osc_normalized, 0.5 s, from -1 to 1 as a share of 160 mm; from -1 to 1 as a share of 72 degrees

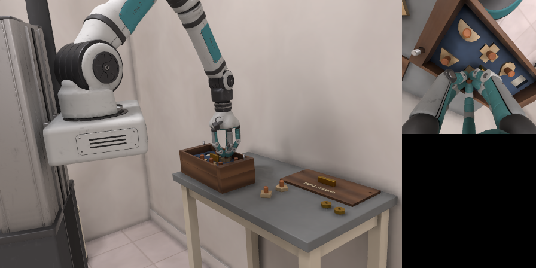R 451 331 96, 0 0 -100, -9 100 0, 8, tips 0 -13 147, 12 -4 147, 7 10 147, -7 9 148, -12 -4 146. Base. Camera 136 -840 463, 19 95 -24, 97 -21 -8

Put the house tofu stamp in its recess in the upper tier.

[-0.002, 0.000, -0.024, 0.000, 0.000, 0.000, 1.00, 0.000, -0.054, 0.032, 0.076, -0.027, 0.048, 0.047, 0.058, 0.044, -0.056, 0.072, 0.052, -0.064, -0.022, 0.042, 0.000, 0.000, 0.000]
